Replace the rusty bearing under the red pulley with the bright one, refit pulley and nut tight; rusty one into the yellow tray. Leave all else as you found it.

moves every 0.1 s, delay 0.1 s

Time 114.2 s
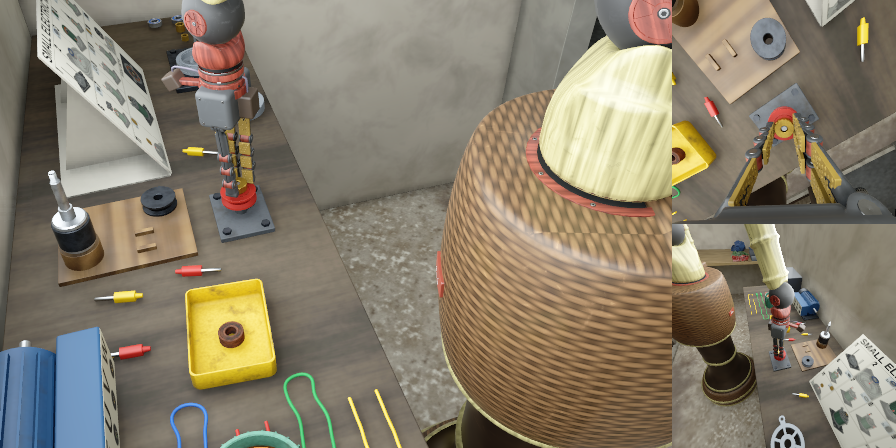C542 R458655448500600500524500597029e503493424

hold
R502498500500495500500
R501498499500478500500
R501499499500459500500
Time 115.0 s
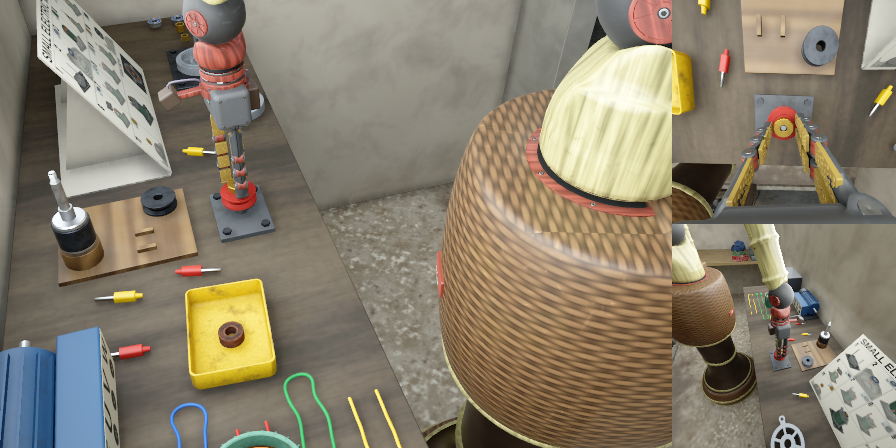C542 R458655448500600500453500588037e503493425

R501498499500447500500
R501498499500447500500
R501498499501447500500
R501498499501447500500
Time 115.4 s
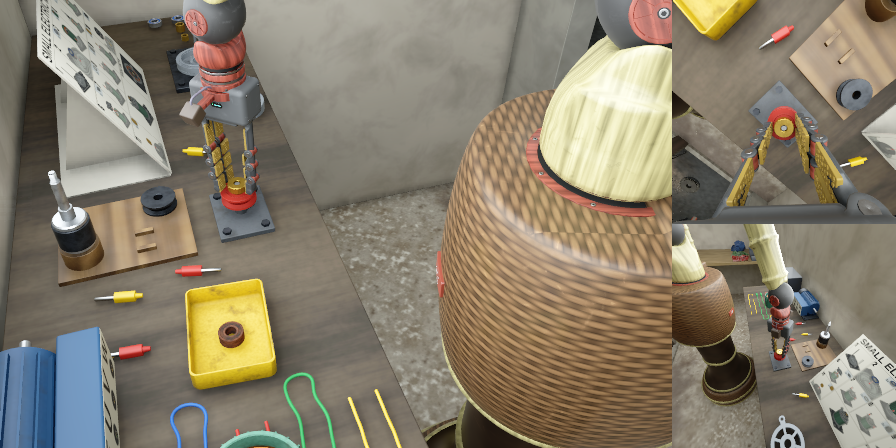C542 R458655448500600500405500530037e503493425

R501498499501446500500
R501498499500446499500
R501498499500447499500
R501499499501447500500
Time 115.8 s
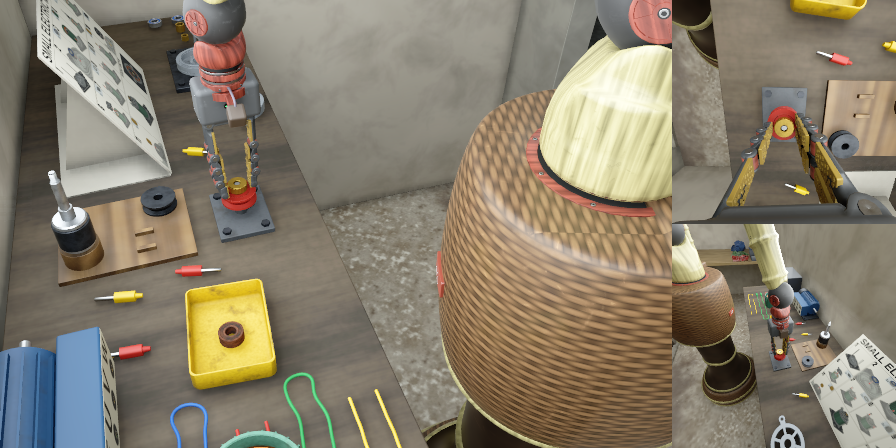C542 R458655448500600500411500454037e503493425

R501499499501447500500
R501498499500447500500
R501498499500447500500
R501498499500447500500
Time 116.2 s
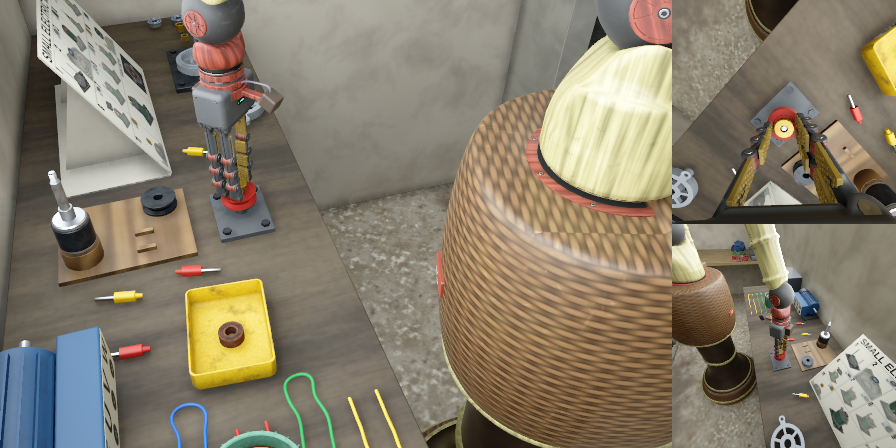C542 R458655448500600500469500405037e503493425

R501498499501447500500
R501498500501447500500
R501499499500446500500
R501498499500446500500
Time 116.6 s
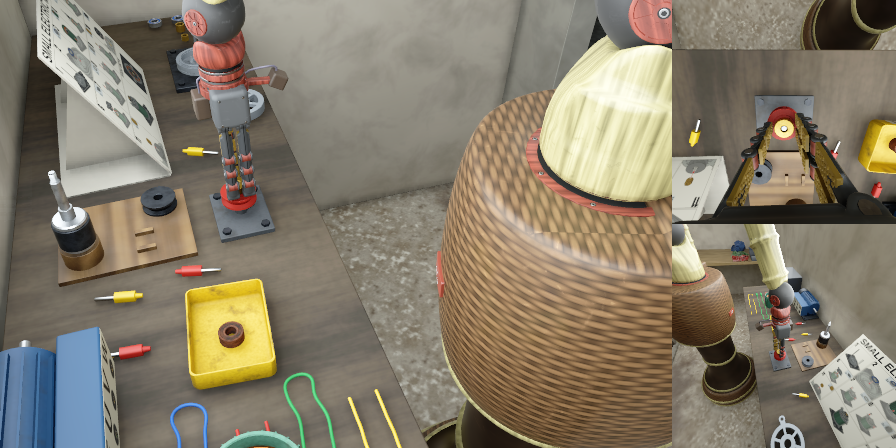C542 R459655448500600500544500410037e503493424

R501498499501447500500
R501498499501447500500
R501499499500447500500
R501498499500450500484
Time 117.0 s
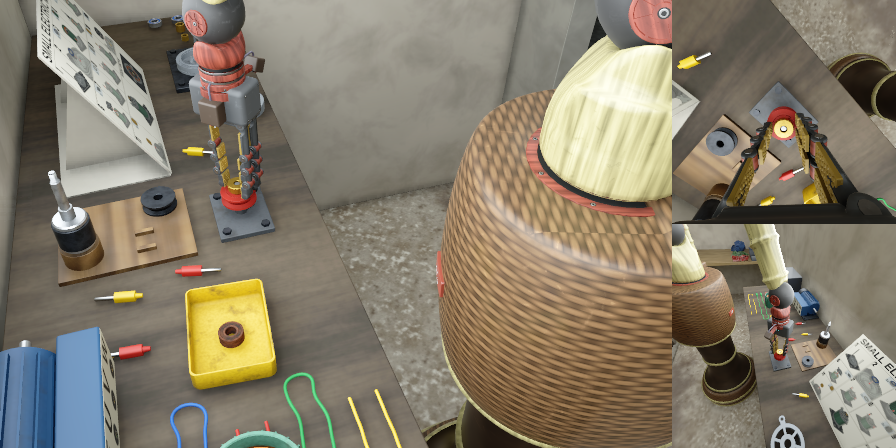C542 R459655448500600500594500467037e503493424

R501498499500466500500
R501498499500484500500
hold
R501498499501503501500
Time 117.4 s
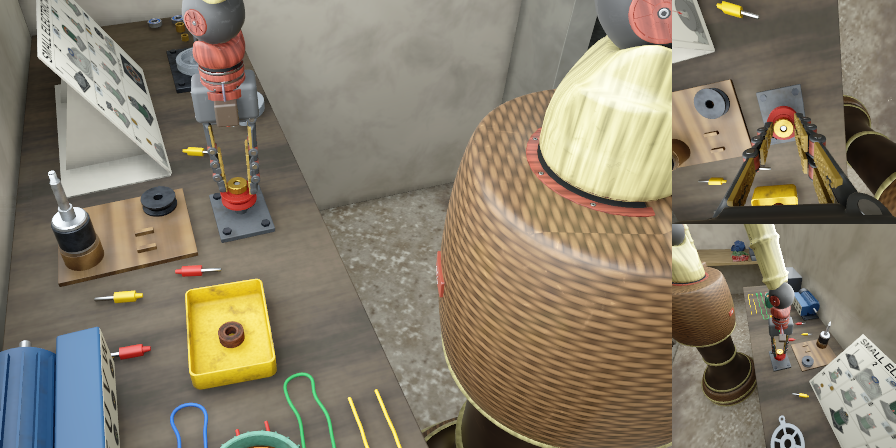C542 R459655448500600499599500517031e503493425

R501498499500522500500
R501499499500542500500
R501499499500552500500
R501499499500554500500
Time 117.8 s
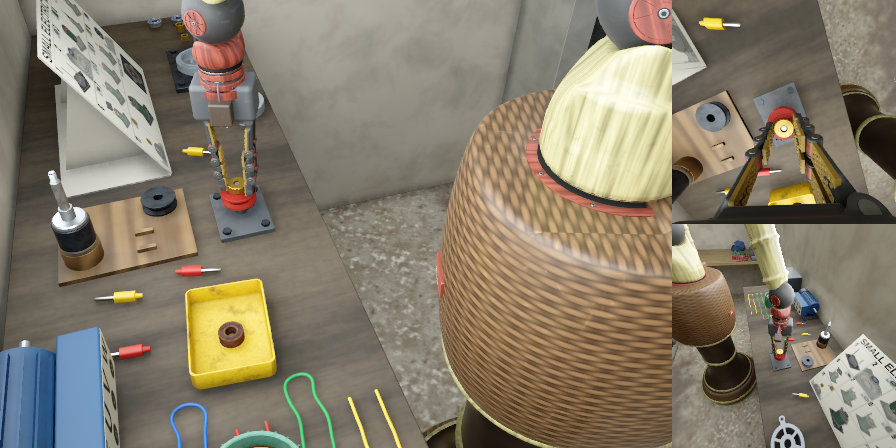C542 R458655448500600500599500488029e503493424

R501499499499554501500
R501499499499554501500
R501499499500554500500
R501499499500554500500
